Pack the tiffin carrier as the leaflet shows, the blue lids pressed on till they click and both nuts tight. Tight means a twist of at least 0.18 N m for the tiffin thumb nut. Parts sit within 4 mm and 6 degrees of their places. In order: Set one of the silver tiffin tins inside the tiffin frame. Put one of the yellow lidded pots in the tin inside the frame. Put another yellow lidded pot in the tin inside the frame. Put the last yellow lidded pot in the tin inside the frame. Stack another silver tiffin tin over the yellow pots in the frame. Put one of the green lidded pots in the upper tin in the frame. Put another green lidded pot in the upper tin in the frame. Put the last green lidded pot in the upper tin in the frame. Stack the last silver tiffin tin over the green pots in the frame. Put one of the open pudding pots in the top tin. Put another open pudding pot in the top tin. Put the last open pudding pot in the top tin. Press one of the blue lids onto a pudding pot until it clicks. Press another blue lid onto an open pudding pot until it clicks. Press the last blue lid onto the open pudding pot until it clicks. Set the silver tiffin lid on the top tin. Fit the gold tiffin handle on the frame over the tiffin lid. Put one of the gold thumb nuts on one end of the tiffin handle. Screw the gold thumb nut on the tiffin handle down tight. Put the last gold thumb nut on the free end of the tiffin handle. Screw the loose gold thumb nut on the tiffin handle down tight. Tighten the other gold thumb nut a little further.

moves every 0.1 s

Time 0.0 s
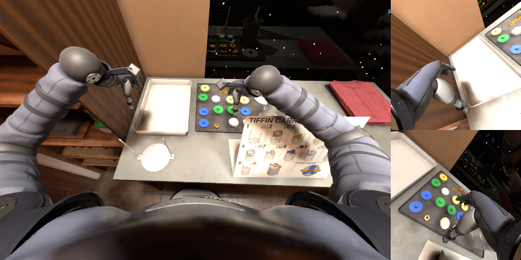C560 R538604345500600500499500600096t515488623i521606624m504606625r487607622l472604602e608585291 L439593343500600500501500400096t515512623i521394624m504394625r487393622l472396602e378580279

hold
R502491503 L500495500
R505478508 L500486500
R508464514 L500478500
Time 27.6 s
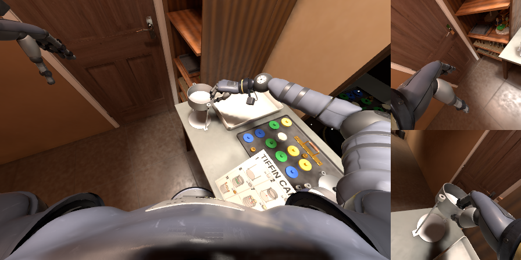C560 R522621364462592509414461533000t515543623i524553625m507553625r490543556l478541551e611573294 L397560340500600500501500400096t515512623i521394624m504394625r487393622l472396602e362554257

hold
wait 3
R500502500
R500506500
R500508499500499501500
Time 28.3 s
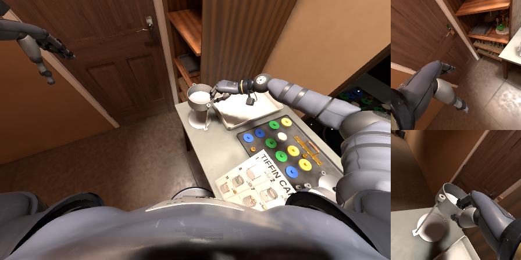C560 R522623365462592509414461533000t515543623i524553625m507553625r490543556l478541551e610574294 L397560340500600500501500400096t515512623i521394624m504394625r487393622l472396602e362554257

R500507499e498502501
R500506500
R501505500
R500504499t506535480m498478485
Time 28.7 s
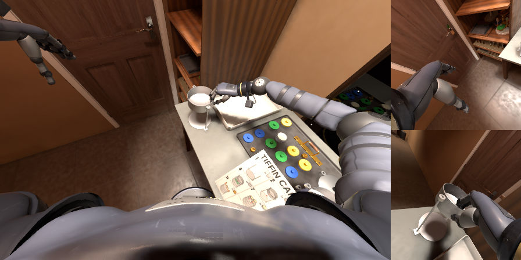C560 R522626364461592508414461533000t515543623i524553625m507553625r490543556l478541551e610575294 L398560340500600500501500400096t515512623i521394624m504394625r487393622l472396602e362554257

hold
hold
hold
hold
R500509500
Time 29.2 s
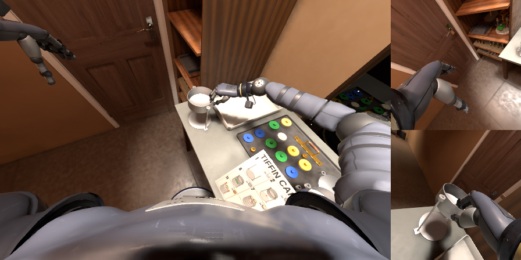C560 R522626364461592509414461533000t515542623i524553625m506553625r490543556l478541551e610575294 L397560340500600500501500400096t515512623i521394624m504394625r487393622l472396602e362554257

R500521500
R500530499
R501533500
R501535500
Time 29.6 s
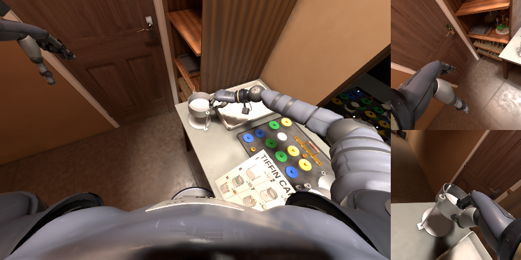C560 R522638364461592508414461533000t515542623i524553625m506553625r490543556l478541551e606582294 L397560340500600500501500400096t515512623i521394624m504394625r487393622l472396602e362554257

R500535499e489519498
R500535499e488518498
R500534500501501500500
R500529500
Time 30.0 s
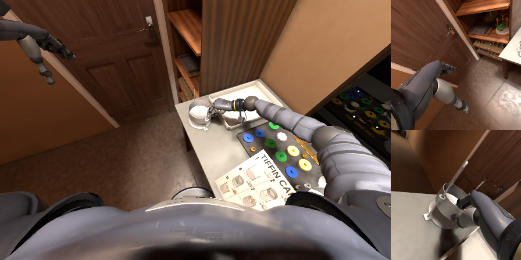C560 R522653364461592509414461533000t515542623i524553625m506553625r490543556l478541551e601591293 L398560340500600500501500400096t515512623i521394624m504394625r487393622l472396602e362554257

R500524499
R500517500
R500512500
hold
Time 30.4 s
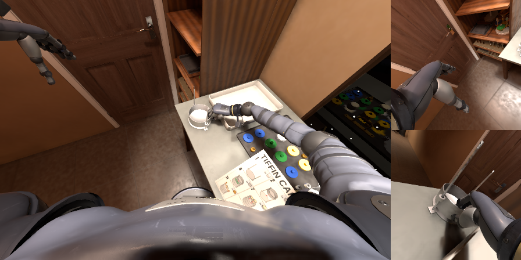C560 R522661365461592509414461533000t515542623i524553625m506553625r490543556l478541551e597596292 L398560340500600500501500400096t515512623i521394624m504394625r487393622l472396602e362554257

R500501499
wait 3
Rt503519492i497490496m499488493
Rt499500500i500499500m500499500
R500499500500500500500t500499500i500502500m500501500
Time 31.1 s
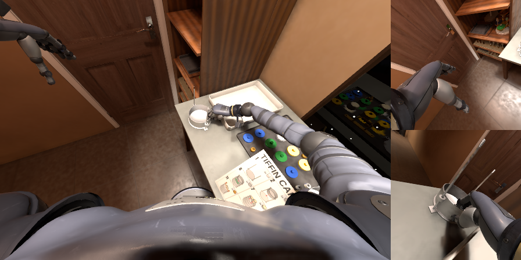C560 R522662364461592509414461533000t514541624i524554625m505554626r490543556l478541551e597596292 L397560340500600500501500400096t515512623i521394624m504394625r487393622l472396602e362554257

Rt501498500i500503500m501503500
Rt501497499i500504499m500504499
Rt501494500i500506500m500507499r500499502l500499501
Rt500492500m500506500r500497503l501498505
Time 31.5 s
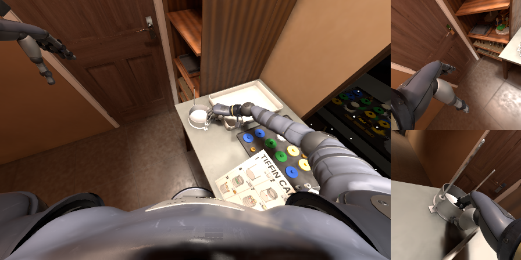C560 R522662364462592509414461533009t515536623i524559625m506560625r490542557l478541551e597596292 L397560340500600500501500400096t515512623i521394624m504394625r487393622l472396602e362554257

Rt500494501i500504501r500498506l500499504
Rr500499504l500499503
Rl500499504
Rr500501504l501499504
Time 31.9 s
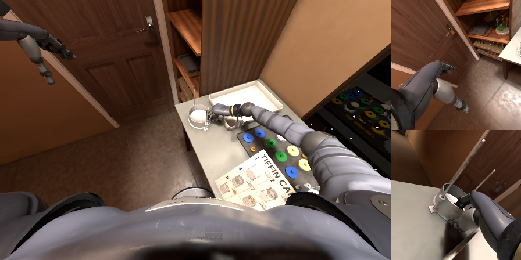C560 R522662364462592509414461533016t515531624i524562625m506563625r490541562l478539557e597596292 L397560340500600500501500400096t515512623i521394624m504394625r487393622l472396602e362554257

Rl501500504
Rr500500502
R500499500r500500502
R500497500r500499501
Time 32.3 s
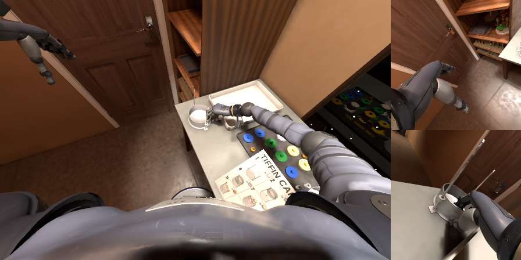C560 R522661364461592509414461533016t515531624i524562625m506563625r490541565l479539559e597596292 L398560340500600500501500400096t515512623i521394624m504394625r487393622l472396602e362554257

R501493500
R501488500
R500483500
R500482500e509487503
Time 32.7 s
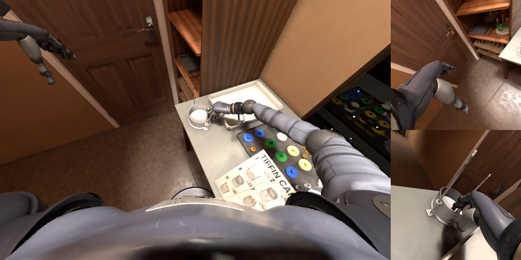C560 R522657364462592509414461533016t515531624i524562625m506563625r490540566l479539560e599593292 L398560340500600500501500400096t515512623i521394624m504394625r487393622l472396602e362554257

R500483500
R501488500
R500494499
hold
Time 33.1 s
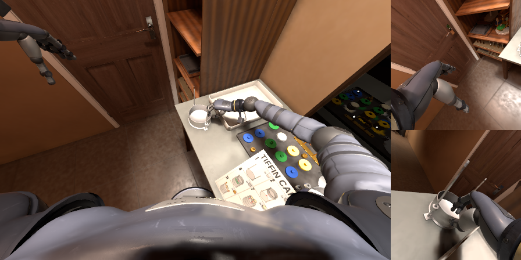C560 R522652364462592509414461533016t515531624i524562625m506563625r490540566l479539560e602590293 L397560340500600500501500400096t515512623i521394624m504394625r487393622l472396602e362554257

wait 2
Rt500499500i499502500m500499500
Rt500490502i499513502m500492494
Rt500474502i497528502m499482476
Rt500463500i494536499m500481459
Rt500466497i494531496m500491461
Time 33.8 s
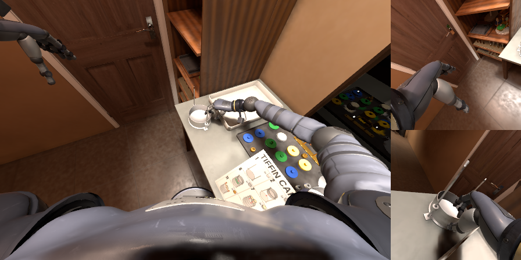C560 R522652364462592509414461533043t515509627i521588628m505545602r490540566l479539560e602590293 L397560340500600500501500400096t515512623i521394624m504394625r487393622l472396602e362554257

Ri494518496m501498476
Rm501500491
Rm501500495
hold
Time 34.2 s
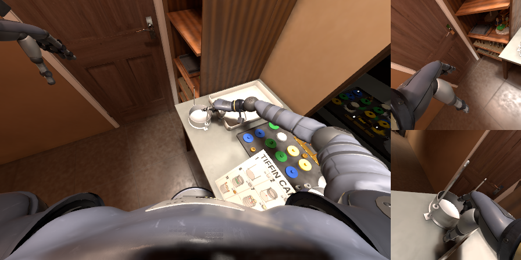C560 R522652364461592509414461533072t515488623i516606624m506543577r490540566l479539560e602590293 L397560340500600500501500400096t515512623i521394624m504394625r487393622l472396602e362554257

R501494501t500508501i499492502
R504483501t500511501i499488502
R515474502500501499500t500514501i500489501
R529471503500502498500t500512500i500488500
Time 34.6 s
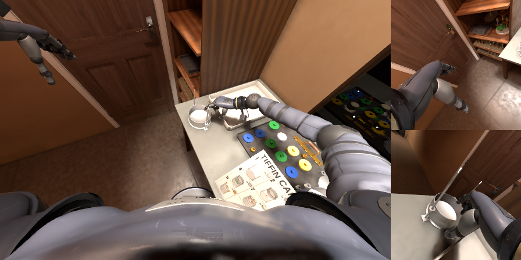C560 R525646365462592509414461534056t515499624i515595626m507543575r490540566l479539560e605586292 L398560340500600500501500400096t515512623i521394624m504394625r487393622l472396602e362554257

R541473503501504497500t500512500i500489500e526476489
R548478503501506496500t500513500i500488500
R551483503500507494500t500513500i500488500
R551486502500507494500t500511500i500489500
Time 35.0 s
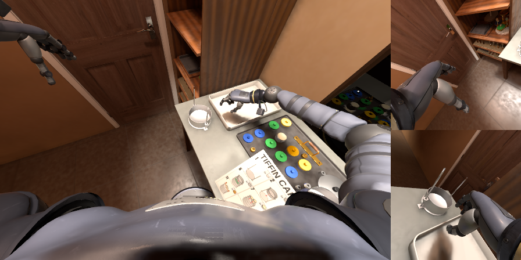C560 R541637366468594513415465539037t515512624i515583625m507543575r490540566l479539560e616577286 L397560340500600500501500400096t515512623i521394624m504394625r487393622l472396602e362554257

R552489502501508493500t500509500i500488500
R552492501501509492500t500508500i500495500e519480482
R553494500500510492500t500502500i500494500e517480483
R553496498499510492500t500503500e515483482
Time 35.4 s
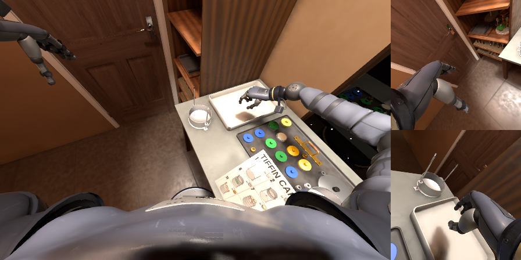C560 R567632367481597518418475551019t515523624i515571626m507543575r490540566l479539560e624569279 L397560340500600500501500400096t515512623i521394624m504394625r487393622l472396602e362554257

R553499497499510492500i500496499m500500499e513486482
R552501496499511492500t501507499i501492499m500500498r500500499l500500499e512486482
R552502496499511491500t500501500i500498500m499500500r500500501l501500500
R552504495499510491500t500505499i500495499m500500499r500500499l500500499
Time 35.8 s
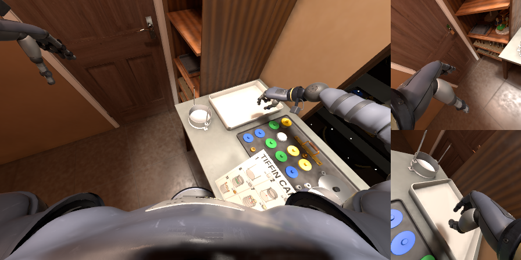C560 R590632366496598518424485564012t515527624i516564625m506543573r490540565l479539559e629563271 L397560340500600500501500400096t515512623i521394624m504394625r487393622l472396602e362554257

R552507494499510492500t500498500i500504500m500500501r500500501l500500501
R552510492498510493500i500503500
R551513491498509493500
R550516491499508494500
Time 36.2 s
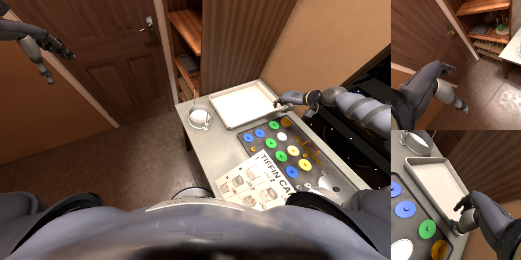C560 R610636363507598516432493573014t515526624i516567625m507543574r490540566l479539560e632562266 L397560340500600500501500400096t515512623i521394624m504394625r487393622l472396602e362554257

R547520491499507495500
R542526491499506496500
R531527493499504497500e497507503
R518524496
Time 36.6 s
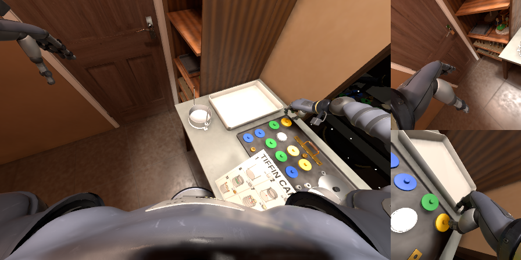C560 R631647359516598513440499580015t515525624i516567625m507543574r490540566l479539560e631565265 L397560340500600500501500400096t515512623i521394624m504394625r487393622l472396602e362554257

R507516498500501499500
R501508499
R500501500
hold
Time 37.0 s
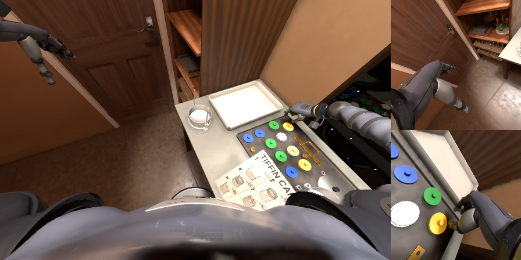C560 R633651358516598513440500580015t515525624i516567625m507543574r490540566l479539560e631567266 L397560340500600500501500400096t515512623i521394624m504394625r487393622l472396602e362554257

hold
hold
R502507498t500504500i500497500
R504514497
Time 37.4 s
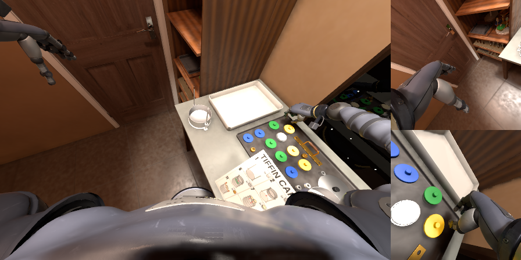C560 R633652358517598513440500580014t515526624i516567625m507543574r490540566l479539560e631567266 L397560340500600500501500400096t515512623i521394624m504394625r487393622l472396602e362554257

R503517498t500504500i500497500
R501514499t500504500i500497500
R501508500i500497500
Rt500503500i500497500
